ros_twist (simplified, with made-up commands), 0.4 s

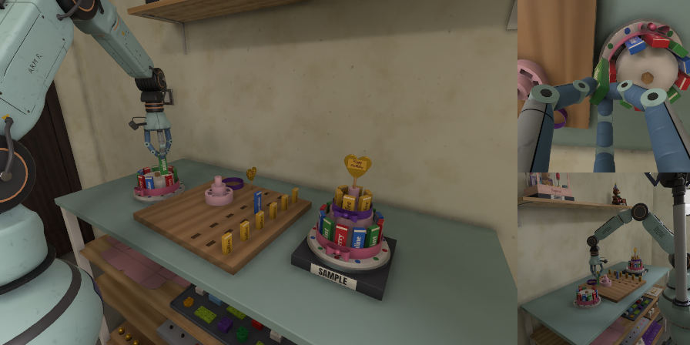R 479 222 1033, -2 -3 -100, 45 89 -4, 6, tips 0 -16 146, 6 6 144, -6 6 143. Base. Camera -73 -555 1286, 79 51 -34, 55 -84 0

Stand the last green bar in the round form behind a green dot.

twist: {linear: {x: -0.004, y: 0.056, z: 0.000}, angular: {x: -0.02, y: 0.00, z: -0.09}}
gripper: {position: 0.004}
thumb: {thumb_x: 0.000, thumb_y: 0.000, thumb_z: 0.000}
index: {index_x: 0.005, index_y: -0.001, index_z: 0.005}
middle: {middle_x: -0.006, middle_y: -0.001, middle_z: 0.005}
cmd_vel: {linear: {x: 0.000, y: 0.000}, angular: {z: 0.000}}
